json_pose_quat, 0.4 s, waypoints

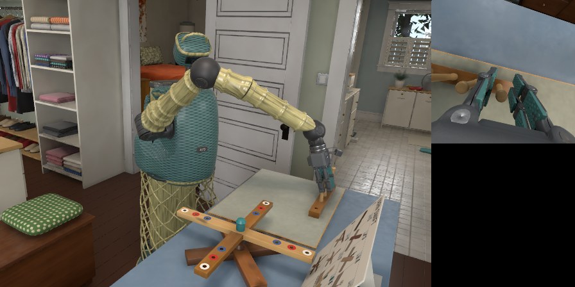R 766 238 105, 32 15 -94, 42 -91 0, 34. Base. Camera 1556 -834 669, -79 53 -31, 54 84 5
{"arm": {"position": [0.766, 0.238, 0.105], "rotation": [0.039, -0.960, -0.214, -0.174], "gripper": 0.034}, "base": [0.000, 0.000, 0.000]}

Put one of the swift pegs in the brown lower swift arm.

{"arm": {"position": [0.767, 0.239, 0.090], "rotation": [0.038, -0.960, -0.213, -0.174]}}
